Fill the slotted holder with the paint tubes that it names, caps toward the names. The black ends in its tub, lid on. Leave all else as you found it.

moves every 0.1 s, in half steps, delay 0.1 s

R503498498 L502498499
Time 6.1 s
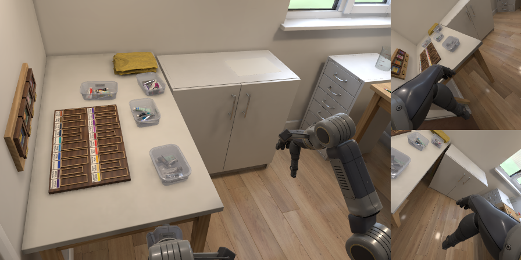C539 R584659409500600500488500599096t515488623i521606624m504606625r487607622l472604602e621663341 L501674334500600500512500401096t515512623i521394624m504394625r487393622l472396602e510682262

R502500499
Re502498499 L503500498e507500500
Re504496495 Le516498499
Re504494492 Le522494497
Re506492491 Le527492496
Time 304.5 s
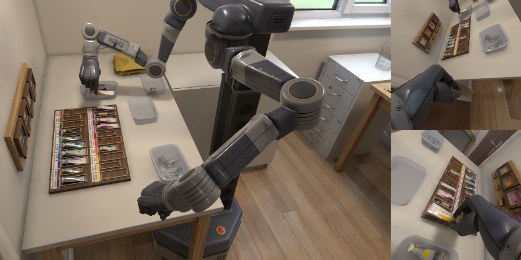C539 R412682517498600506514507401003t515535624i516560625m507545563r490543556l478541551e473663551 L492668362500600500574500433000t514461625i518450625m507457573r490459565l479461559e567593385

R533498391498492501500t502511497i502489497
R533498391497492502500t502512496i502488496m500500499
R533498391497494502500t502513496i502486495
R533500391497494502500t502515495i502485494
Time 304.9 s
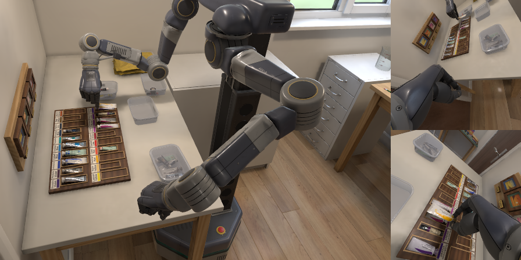C539 R419682492497600505519506402002t515536624i516559625m507545563r490543556l478541551e472662546 L492668362500600500574500433000t514461625i518450625m507457573r490459565l479461559e567593385

R531502389496494501500l500501500
R531504389496492501500i503485494
R533514391497492502500
R531526392497494502500
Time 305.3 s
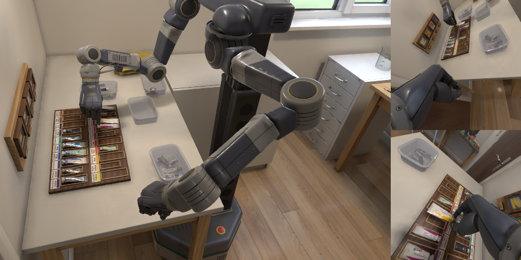C539 R426683467496600503525504403001t515536624i516558625m507545562r490543556l478542551e468660538 L492668362500600500574500433000t514461625i518450625m507457573r490459565l479461559e567593385

R529534401497494502500
R526536410497494502500
R518528437
R510516469
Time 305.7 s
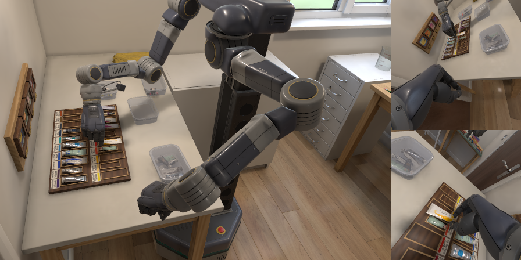C539 R432690445495600502529504404001t515536624i517558625m507545562r490543556l478542551e465656530 L492668362500600500574500433000t514461625i518450625m507457573r490459565l479461559e567593385

R503506491t502514495i501487495
Rt502509497i500492497
Rt502506498i500494498
R499500503m500500501
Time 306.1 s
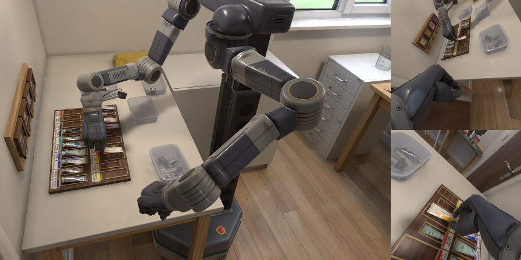C539 R433692443495600502529503404002t515536624i516559625m507545562r490543556l478542551e465656529 L492668362500600500574500433000t514461625i518450625m507457573r490459565l479461559e567593385

hold
Rt501507498
hold
hold
R502498503500498500500
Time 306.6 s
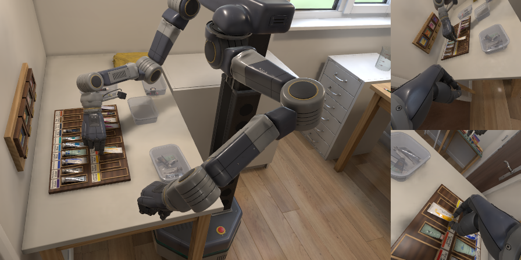C539 R433692443495600502529503404002t515535624i516559625m507545563r490543556l478542551e465656529 L492668362500600500574500433000t514461625i518450625m507457573r490459565l479461559e567593385

hold
hold
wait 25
Rt500507498r499500501l501499500
hold
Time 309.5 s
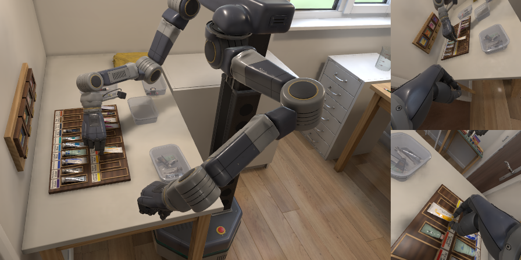C539 R433692443495600502530503405002t515535624i516559625m507545563r490543556l478542551e465656529 L492668362500600500574500433000t514461625i518450625m507457573r490459565l479461559e567593385

hold
hold
hold
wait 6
R502504503497502502500
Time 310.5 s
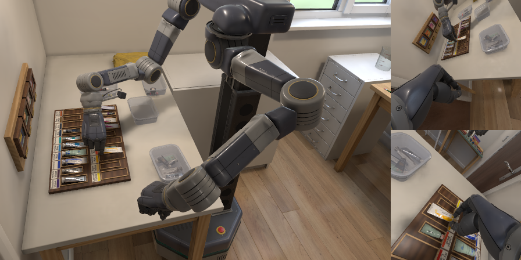C539 R433692443495600502530503405002t515535624i516559625m507545563r489543557l478541551e465656529 L492668362500600500574500433000t514461625i518450625m507457573r490459565l479461559e567593385

R505510504494502506500
R505518504494502506500
R502526503
R502522503
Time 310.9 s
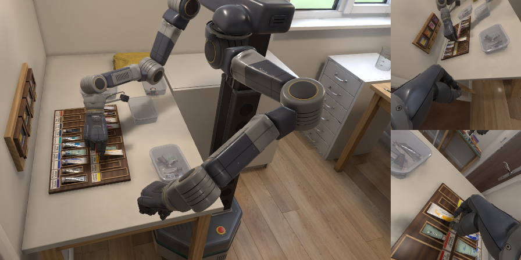C539 R433696443491600499528501404002t515535624i516559625m507545563r489543557l478541551e468658531 L492668362500600500574500433000t514461625i518450625m507457573r490459565l479461559e567593385

R502514503
hold
Rt501505499i501495499
R501498502t500502500i500498500
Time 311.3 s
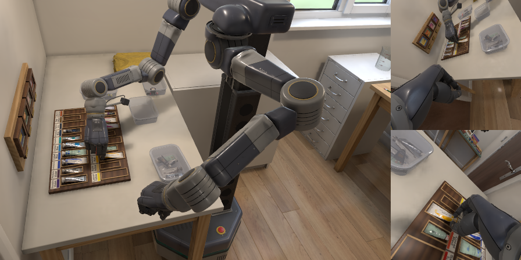C539 R433698443492600499528501404002t515535624i516559625m507545563r489543557l478541551e468659532 L492668362500600500574500433000t514461625i518450625m507457573r490459565l479461559e567593385

Rt500499500i500501500
Rt500498500i500502500
Rt500497500i500503500
Rt500496500i499504500
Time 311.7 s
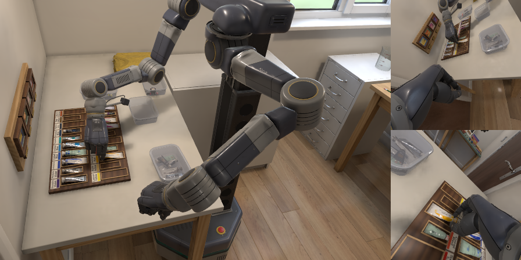C539 R433698443492600499528501404006t514533624i516562625m507545563r489543557l478541551e468658532 L492668362500600500574500433000t514461625i518450625m507457573r490459565l479461559e567593385

Rt500496500m500500502r500500502l500499501
Rt501497500m500497504r500498504l501497503
Rt501498500i500502500m500499504r500497506l500499505
Rm500498505r500498505l500499504
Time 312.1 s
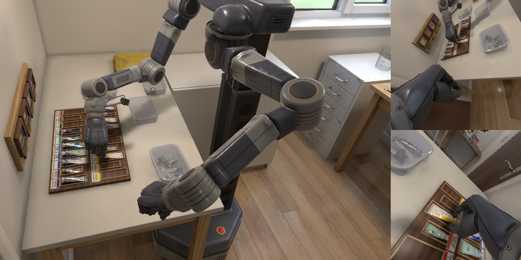C539 R433698443492600499528501404010t515529624i515565625m507543566r490542560l479539553e468658531 L492668362500600500574500433000t514461625i518450625m507457573r490459565l479461559e567593385

Rt500499500m499500507r500501503l501499503
Rr500500502l501500502
Rr500500502l501500502
hold
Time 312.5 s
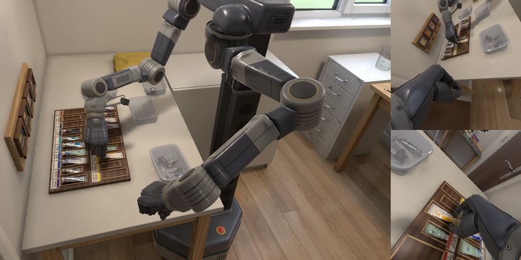C539 R433698443492600499528501404012t515528624i515567625m506543573r490541565l479539558e468658531 L492668362500600500574500433000t514461625i518450625m507457573r490459565l479461559e567593385

Rm500501501l500500502
Rr500499501
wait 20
R502488503t500501500i500498500
R501472504t500504499i500495499m500500499r500500499l500500499
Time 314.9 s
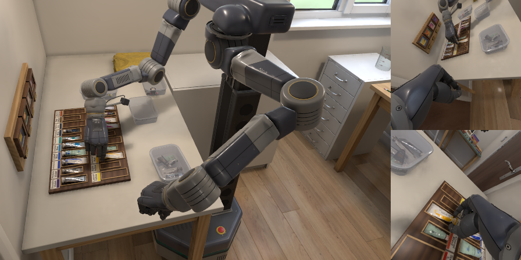C539 R433697443492600499528501404012t515528624i515566625m506544574r490540566l478539560e468658532 L492668362500600500574500433000t514461625i518450625m507457573r490459565l479461559e567593385

R497448514500504500500t500499500i500499500m500500501r500501500l501500500
R491432530500512500500t500504499i500496499m500500499r500500499
R480444559498524501500t500499501i500501501m500500501r500500501
R471466589497536502500i500501500
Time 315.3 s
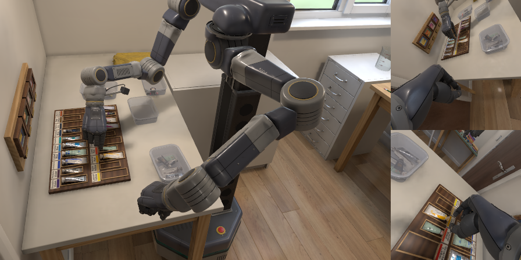C539 R431685449491600499519500402008t515531624i515563625m506544574r490540566l479539560e469660534 L492668362500600500574500433000t514461625i518450625m507457573r490459565l479461559e567593385

R465484608498544504500
R462496615499546503500
R461500618499548503500
R460502616499548503500
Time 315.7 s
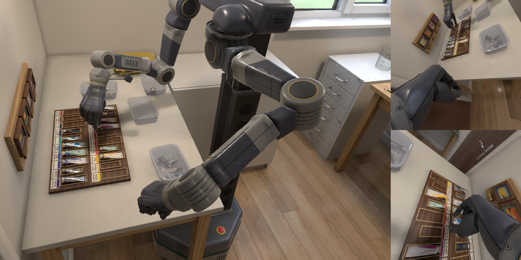C539 R423683474488599500484498401010t515529625i516564625m506544575r490540567l479539560e482665545 L492668362500600500574500433000t514461625i518450625m507457573r490459565l479461559e567593385

R460502616501548504500
R460500616501548504500
R461500618501548504500
R460500616501548504500
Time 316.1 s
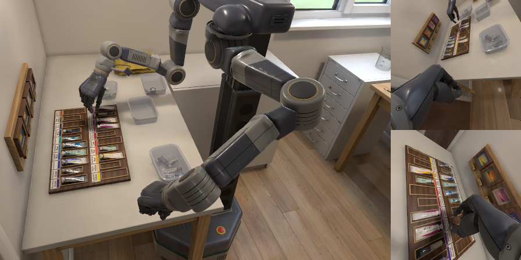C539 R415683496487599504454497411010t515529625i516564625m506544575r490540567l479539560e491667549 L492668362500600500574500433000t514461625i518450625m507457573r490459565l479461559e567593385

R460500616501548504500
R460500616501548504500
R460500616503548505500
R460500616503548505500
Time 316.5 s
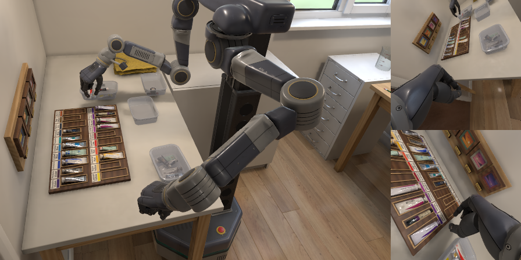C539 R405683525486598510422495437010t515529625i516564625m506544575r490540567l479539560e498667551 L492668362500600500574500433000t514461625i518450625m507457573r490459565l479461559e567593385

R459502615503548505500
R461504613502548503500
R464508607502544503500
R469516593502538503500
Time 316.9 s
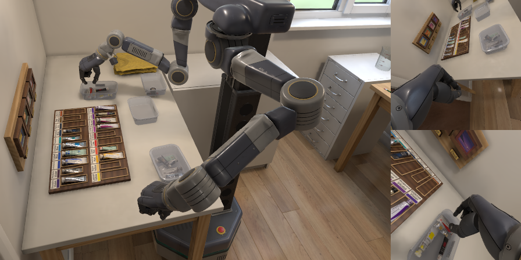C539 R396685549488598516405494469010t515529625i516564625m506544575r490540567l479539560e496667550 L492668362500600500574500433000t514461625i518450625m507457573r490459565l479461559e567593385

R478518563502526503500
R489514534502514503500
R497508514503506501500
hold
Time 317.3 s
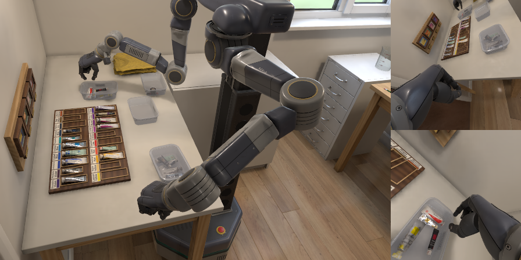C539 R393688559489598519402493482010t515529625i516564625m506544575r490540567l479539560e495667550 L492668362500600500574500433000t514461625i518450625m507457573r490459565l479461559e567593385

hold
hold
hold
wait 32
R503502501498502501500
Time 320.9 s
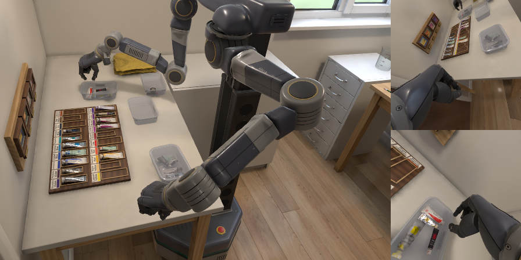C539 R393688558489598519402493481010t515529625i516564625m506544575r490540567l479539560e495667550 L492668362500600500574500433000t514461625i518450625m507457573r490459565l479461559e567593385

R503508501
R503518501499502503500
R501530502
R501540502
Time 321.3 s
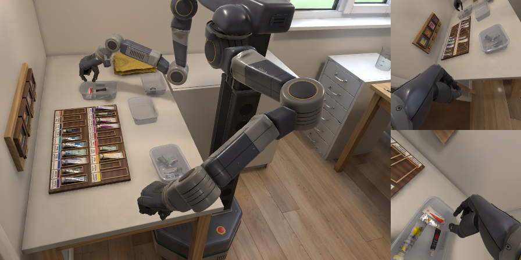C539 R393692558488597519402492483010t515529625i516564625m506544575r490540567l479539560e497667550 L492668362500600500574500433000t514461625i518450625m507457573r490459565l479461559e567593385

R501546502
R501542502
R501534502
R501522502
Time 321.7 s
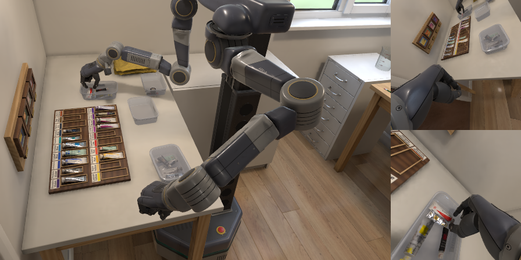C539 R393701558488597519402492483010t515529625i516564625m506544575r490540567l479539560e500667550 L492668362500600500574500433000t514461625i518450625m507457573r490459565l479461559e567593385

R501512502
hold
hold
R501504504499500498500t501505500i500497500
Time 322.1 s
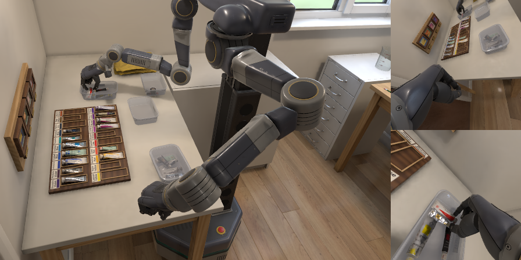C539 R393702558488597519402491483010t514529624i516564625m506544575r490540567l479539560e500667550 L493668362500600500574500433000t514461625i518450625m507457573r490459565l479461559e567593385

Rt501506500i500496500
hold
Rt501501500i499500500
Rt502506498i501493498m500500499r500500498l500501499
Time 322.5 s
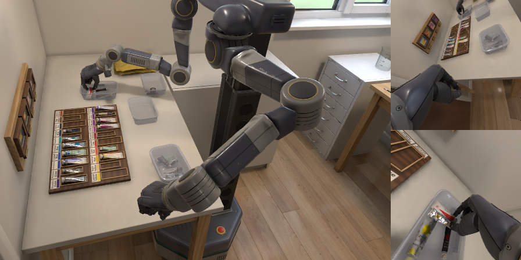C539 R393702558489598519402492483005t514533625i515563626m506544575r490540567l479539560e500667550 L492668362500600500574500433000t514461625i518450625m507457573r490459565l479461559e567593385

Rt502513496i502487496m500500497r500500497l500500498
Rt502517494i503483494r500500497l501500497
Ri502486495m500500497r500500497l501500497
Rt502515495i502486495m500500497r500500497
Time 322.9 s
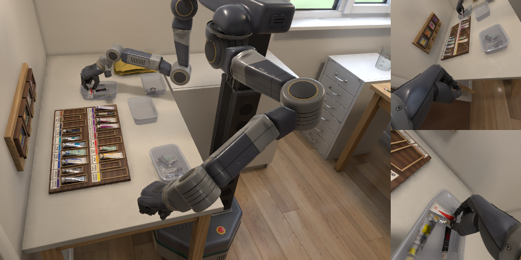C539 R393702558489598519402492483000t514536624i516559625m506544572r490540563l479539557e500667550 L492668362500600500574500433000t514461625i518450625m507457573r490459565l479461559e567593385

Rm500500497r500500497l500500497
Rm500500497r500500497
Ri502486495m500500497l500500498
Rm500500497r500501497l500501498
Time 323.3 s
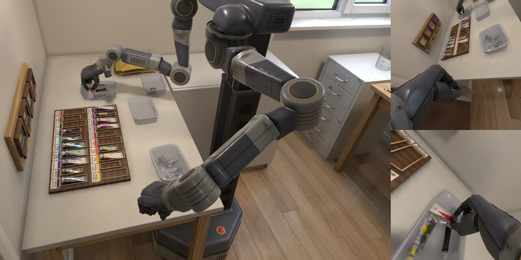C539 R393702558489598519402492483000t514537624i516559625m506544568r490540560l479539554e500667550 L492668362500600500574500433000t514461625i518450625m507457573r490459565l479461559e567593385

R501494502
R501482502m500500497r500501498l500501498
R499456503t502511496i502489496m500500497r500501498l500501499
R502432503t501506498i501494498l500501499
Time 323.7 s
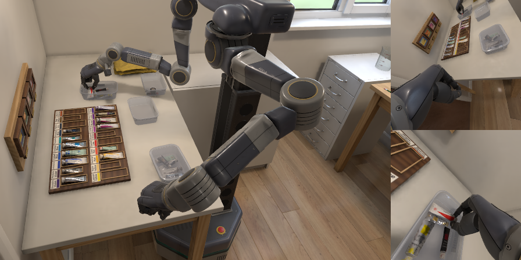C539 R393697558489598519402492483000t514537624i516559625m506544564r490541557l478540552e499668550 L492668362500600500574500433000t514461625i518450625m507457573r490459565l479461559e567593385

R503424498500498500500t501505499i501495499m500501498r500501499l500501499
R507428488500492500500m500501499r499502500l500501500
R515450466502480499500
R525476437502464499500t501506498m500500501
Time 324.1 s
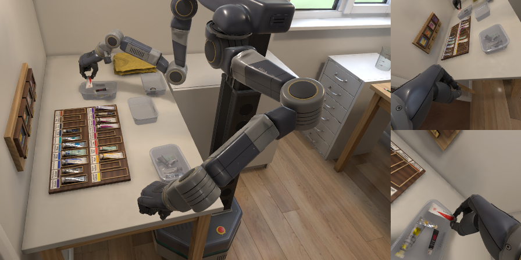C539 R394684556488597519403492478002t514536624i516560625m506545563r490542556l478542551e495667550 L492668362500600500574500433000t514461625i518450625m507457573r490459565l479461559e567593385

R534492414502450499500
R539496401502444499500i501493498
R543500396500442500500
R542500394500440500500t501508498i501492497
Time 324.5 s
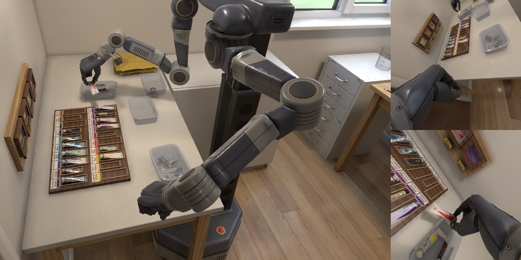C539 R401682536482597515417493444002t514536624i516560625m506545564r489543557l478542551e498667550 L492668362500600500574500433000t514461625i518450625m507457573r490459565l479461559e567593385

R541500397502440499500t501510497i501490496m500500499r500500499
R540498395503440501500t502512496i502489496
R540500395501440502500t502514495i502487495
R541500397500440500500t502512496i502489496
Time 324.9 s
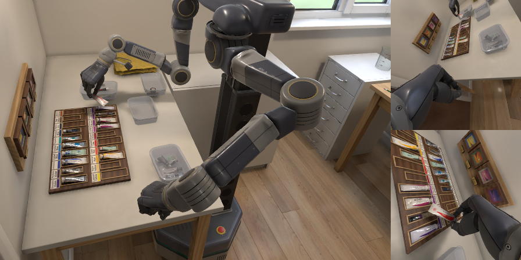C539 R411682509476597506456495410001t515536624i516559625m507545563r490543556l478542551e497667551 L492668362500600500574500433000t514461625i518450625m507457573r490459565l479461559e567593385

R541500397500440500500t502513496i502488496
R540502395500440500500t502515495i502486495
R540514395501440502500
R540526398501440502500i502485495
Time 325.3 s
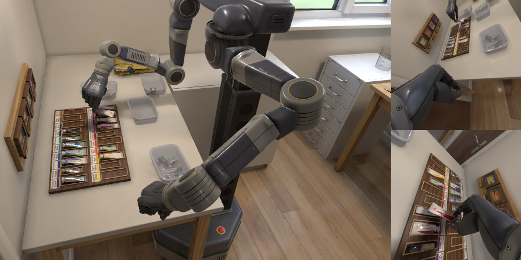C539 R420683485475597496501496400000t514537624i516559625m507545563r490543556l478542551e488667548 L492668362500600500574500433000t514461625i518450625m507457573r490459565l479461559e567593385

R537534405498444501500
R534536414498450501500
R523530438498464501500
R512516468498482501500
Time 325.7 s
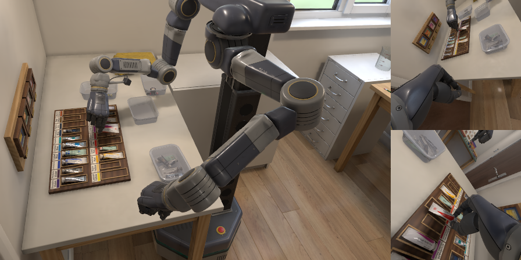C539 R427691466477597488537497407000t514536624i516559625m507545563r490543556l478542551e479665544 L492668362500600500574500433000t514461625i518450625m507457573r490459565l479461559e567593385

R507506488498492501500
Rt502510497i501490497l500500499
Rt502506498i501494498
Rl501500500
